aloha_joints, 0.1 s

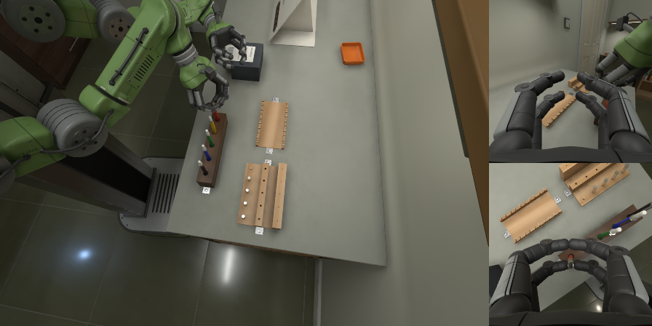R joints -56 1 47 60 98 137 -57, 430 105 149, 38 -30 -88, -62 -78 0, 0, tips 18 -8 130, 18 5 130, -18 12 130, -18 -12 130. L joints 45 -15 57 33 135 -132 34, 477 251 190, 49 -87 0, -87 -49 0, 18, tips 18 17 147, 18 -17 147, -18 -17 147, -18 17 146. Torso joints 778. Base. Camera 561 -295 716, -7 37 -93, 100 6 -5
[0.784, -0.258, 0.994, 0.585, 2.352, -2.309, 0.591, 0.14, 0.018, 0.017, 0.147, 0.018, -0.017, 0.147, -0.018, -0.017, 0.147, -0.018, 0.017, 0.146, -0.978, 0.014, 0.821, 1.051, 1.703, 2.400, -0.998, 0.00, 0.018, -0.008, 0.130, 0.018, 0.005, 0.130, -0.018, 0.012, 0.130, -0.018, -0.012, 0.130, 0.778, 0.000, 0.000, 0.000]

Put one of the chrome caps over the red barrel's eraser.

[0.784, -0.258, 0.994, 0.585, 2.352, -2.310, 0.591, 0.14, 0.018, 0.017, 0.147, 0.018, -0.016, 0.147, -0.018, -0.017, 0.147, -0.018, 0.017, 0.146, -0.978, 0.014, 0.821, 1.051, 1.702, 2.400, -0.999, 0.00, 0.018, -0.006, 0.129, 0.018, 0.002, 0.128, -0.018, 0.009, 0.128, -0.018, -0.008, 0.129, 0.778, 0.000, 0.000, 0.000]
